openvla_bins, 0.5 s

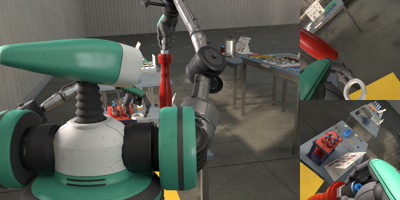R 58 -214 1212, 6 96 28, -23 -26 94, 20, tips 15 30 124, 21 65 125, 4 65 125, -12 61 122, -27 63 109. L -52 57 1231, 5 96 28, -97 11 -21, 45, tips 16 -17 124, 24 -77 126, 7 -76 125, -10 -43 56, -22 -42 51. Base. Camera 799, -5 -96 -28

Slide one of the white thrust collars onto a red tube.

128 128 128 128 128 128 12 128 128 128 128 128 128 128 128 128 128 128 128 128 128 128 128 128 128 128 128 128 78 128 128 128 128 128 128 128 128 128 128 128 128 128 128 128 116 205 115
